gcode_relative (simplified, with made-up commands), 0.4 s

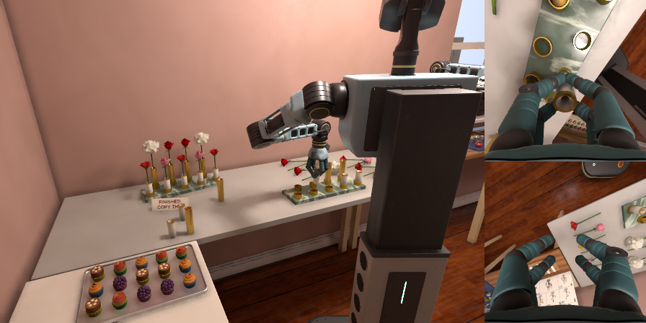R 502 -389 1135, 0 0 -100, 0 100 0, 32, tips 19 -24 131, 19 24 131, -19 24 131, -19 -24 131. L 381 148 915, -1 0 -100, -68 -73 0, 0, tips 19 6 130, 19 -5 131, -19 -3 129, -19 4 129. Base. Camera -831 439 1442, 93 4 -35, 3 -100 -3

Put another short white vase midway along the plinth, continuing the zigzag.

T1 G91 G1 X0.0 Y-0.9 Z-0.3
T2 G91 G1 X6.7 Y-33.8 Z-16.8
